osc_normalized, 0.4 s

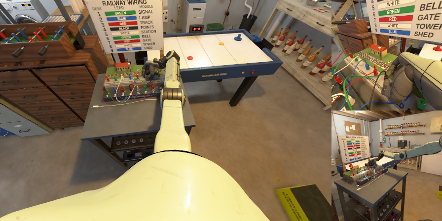R 784 312 73, -38 47 -80, 76 65 2, 0, tips 21 42 129, 25 68 131, 8 54 75, -14 52 67. Base. Camera 99 13 669, 57 12 -81, 20 -98 0

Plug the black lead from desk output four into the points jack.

[0.004, 0.012, -0.041, 0.000, 0.000, 0.000, 1.00, 0.000, 0.000, 0.000, 0.000, 0.000, 0.000, 0.000, 0.000, 0.000, 0.000, 0.000, 0.000, 0.000, 0.000, 0.000]
